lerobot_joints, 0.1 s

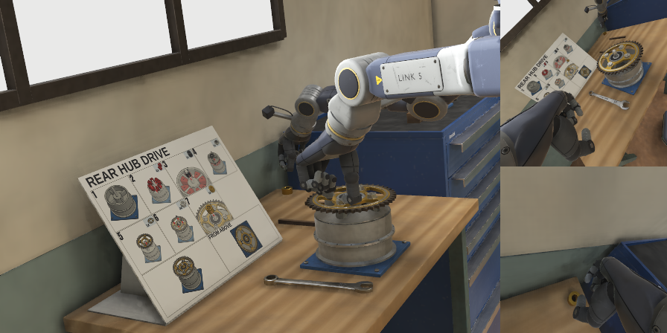R joints 37 62 -44 33 15 -53 59, 683 -508 63, 20 11 -97, 49 -87 0, 14, tips 17 26 106, 17 68 107, 6 43 74, -10 40 66, -22 39 59. L joints 83 94 -95 123 91 -47 -1, 393 219 202, 0 0 -100, -76 65 0, 15, tips 18 -26 106, 17 -68 108, 6 -43 74, -10 -40 66, -21 -39 60. Torso joints 620. Base. Camera 171 1263 544, 32 -92 -24, -95 -29 -12
{"right_j1.pos": 36.7, "right_j2.pos": 61.6, "right_j3.pos": -44.2, "right_j4.pos": 32.7, "right_j5.pos": 15.0, "right_j6.pos": -53.4, "right_j7.pos": 59.0, "right_grip.pos": 15, "right_thumb_x.pos": 16.9, "right_thumb_y.pos": 26.3, "right_thumb_z.pos": 106.5, "right_index_x.pos": 17.1, "right_index_y.pos": 68.1, "right_index_z.pos": 107.4, "right_middle_x.pos": 6.3, "right_middle_y.pos": 43.3, "right_middle_z.pos": 74.1, "right_ring_x.pos": -9.7, "right_ring_y.pos": 39.6, "right_ring_z.pos": 65.6, "right_little_x.pos": -21.6, "right_little_y.pos": 38.8, "right_little_z.pos": 59.2, "left_j1.pos": 83.1, "left_j2.pos": 93.8, "left_j3.pos": -94.7, "left_j4.pos": 122.8, "left_j5.pos": 91.3, "left_j6.pos": -46.9, "left_j7.pos": -1.1, "left_grip.pos": 15, "left_thumb_x.pos": 17.6, "left_thumb_y.pos": -25.9, "left_thumb_z.pos": 106.2, "left_index_x.pos": 17.1, "left_index_y.pos": -68.1, "left_index_z.pos": 107.5, "left_middle_x.pos": 5.8, "left_middle_y.pos": -43.1, "left_middle_z.pos": 74.2, "left_ring_x.pos": -9.9, "left_ring_y.pos": -39.9, "left_ring_z.pos": 65.9, "left_little_x.pos": -21.2, "left_little_y.pos": -38.9, "left_little_z.pos": 59.7, "t1.pos": 619.9, "forward.pos": 0.0, "left.pos": 0.0, "turn_left.pos": 0.0}

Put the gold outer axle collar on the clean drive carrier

{"right_j1.pos": 36.0, "right_j2.pos": 61.2, "right_j3.pos": -44.2, "right_j4.pos": 30.9, "right_j5.pos": 14.7, "right_j6.pos": -51.6, "right_j7.pos": 59.2, "right_grip.pos": 26, "right_thumb_x.pos": 15.9, "right_thumb_y.pos": 18.4, "right_thumb_z.pos": 106.5, "right_index_x.pos": 16.1, "right_index_y.pos": 75.3, "right_index_z.pos": 107.4, "right_middle_x.pos": 6.3, "right_middle_y.pos": 43.4, "right_middle_z.pos": 73.7, "right_ring_x.pos": -9.8, "right_ring_y.pos": 39.7, "right_ring_z.pos": 65.4, "right_little_x.pos": -21.5, "right_little_y.pos": 38.8, "right_little_z.pos": 59.2, "left_j1.pos": 83.1, "left_j2.pos": 93.8, "left_j3.pos": -94.7, "left_j4.pos": 122.8, "left_j5.pos": 91.3, "left_j6.pos": -46.9, "left_j7.pos": -1.1, "left_grip.pos": 16, "left_thumb_x.pos": 18.2, "left_thumb_y.pos": -26.0, "left_thumb_z.pos": 106.3, "left_index_x.pos": 17.0, "left_index_y.pos": -68.0, "left_index_z.pos": 107.3, "left_middle_x.pos": 5.8, "left_middle_y.pos": -43.3, "left_middle_z.pos": 74.5, "left_ring_x.pos": -9.9, "left_ring_y.pos": -39.9, "left_ring_z.pos": 65.8, "left_little_x.pos": -20.9, "left_little_y.pos": -38.8, "left_little_z.pos": 59.8, "t1.pos": 619.9, "forward.pos": -0.2, "left.pos": 0.1, "turn_left.pos": 0.0}
